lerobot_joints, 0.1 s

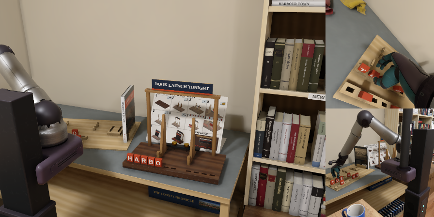R joints -71 57 -34 95 36 5 10, 487 387 81, 0 0 -100, 97 24 0, 32, tips 15 23 124, 24 70 125, 6 71 125, -10 40 66, -22 40 59. Torso joints 795. Base. Camera -788 -826 802, 86 35 -36, 38 -93 -1
{"j1.pos": -71.4, "j2.pos": 57.4, "j3.pos": -33.7, "j4.pos": 94.8, "j5.pos": 35.9, "j6.pos": 5.0, "j7.pos": 9.7, "grip.pos": 34, "thumb_x.pos": 14.6, "thumb_y.pos": 23.0, "thumb_z.pos": 124.3, "index_x.pos": 23.8, "index_y.pos": 70.0, "index_z.pos": 125.3, "middle_x.pos": 6.4, "middle_y.pos": 70.5, "middle_z.pos": 125.2, "ring_x.pos": -10.0, "ring_y.pos": 40.1, "ring_z.pos": 65.9, "little_x.pos": -21.6, "little_y.pos": 39.6, "little_z.pos": 59.5, "t1.pos": 795.2, "forward.pos": 0.0, "left.pos": 0.0, "turn_left.pos": 0.0}

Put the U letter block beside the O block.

{"j1.pos": -71.0, "j2.pos": 57.6, "j3.pos": -33.2, "j4.pos": 94.8, "j5.pos": 35.9, "j6.pos": 4.6, "j7.pos": 9.6, "grip.pos": 32, "thumb_x.pos": 14.7, "thumb_y.pos": 25.5, "thumb_z.pos": 124.3, "index_x.pos": 23.8, "index_y.pos": 67.6, "index_z.pos": 125.3, "middle_x.pos": 6.4, "middle_y.pos": 68.1, "middle_z.pos": 125.2, "ring_x.pos": -10.1, "ring_y.pos": 40.2, "ring_z.pos": 65.5, "little_x.pos": -21.3, "little_y.pos": 39.5, "little_z.pos": 59.1, "t1.pos": 795.2, "forward.pos": 0.0, "left.pos": 0.0, "turn_left.pos": 0.0}
